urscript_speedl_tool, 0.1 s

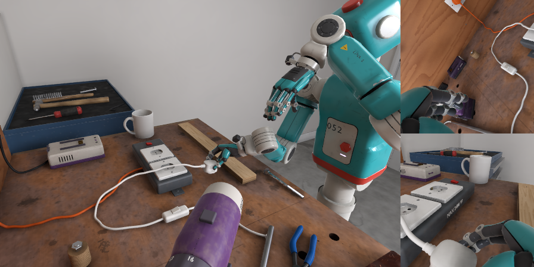R 36 375 598, -67 65 -35, -46 0 89, 25, tips 10 12 82, 15 47 83, 3 47 82, -6 27 38, -14 26 34. L 169 169 471, 0 100 0, 88 0 48, 63, tips 10 8 81, 14 -69 82, 3 -70 83, -8 -70 80, -19 -69 68. Camera 420, 0 42 91, 100 -1 0

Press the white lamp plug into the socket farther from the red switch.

speedl(in_tool([0.135, 0.017, -0.068, 0.00, -0.12, -0.05]), a=5) # right
rq_move(214) # right
set_thumb([0.000, 0.000, 0.000]) # right
set_index([0.000, 0.000, 0.000]) # right
set_middle([0.000, 0.000, 0.000]) # right
set_ring([0.000, 0.000, 0.000]) # right
set_little([0.000, 0.000, 0.000]) # right
speedl(in_tool([0.000, 0.000, 0.000, 0.00, 0.00, 0.00]), a=5) # left
rq_move(0) # left
set_thumb([0.000, 0.000, 0.000]) # left
set_index([0.000, 0.000, 0.000]) # left
set_middle([0.000, 0.000, 0.000]) # left
set_ring([0.000, 0.000, 0.000]) # left
set_little([0.000, 0.000, 0.000]) # left
